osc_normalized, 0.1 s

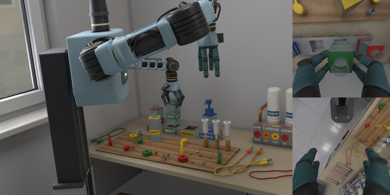R 411 -17 1257, 0 0 -100, 0 100 0, 112, tips 19 -66 131, 19 66 131, -19 66 131, -19 -66 131. L 304 647 970, -2 15 -99, -81 58 10, 50, tips 19 31 131, 19 -35 131, -19 -34 131, -19 32 131. Base. Camera 234 -1265 1482, -4 97 -24, 100 2 -8

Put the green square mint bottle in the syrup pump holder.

[0.000, 0.000, 0.000, 0.000, 0.000, 0.000, -1.00, 0.000, 0.000, 0.000, 0.000, 0.000, 0.000, 0.000, 0.000, 0.000, 0.000, 0.000, 0.000, -0.001, 0.002, -0.020, 0.000, 0.000, 0.000, 0.37, 0.000, 0.000, 0.000, 0.000, 0.000, 0.000, 0.000, 0.000, 0.000, 0.000, 0.000, 0.000, 0.000, 0.000, 0.000]
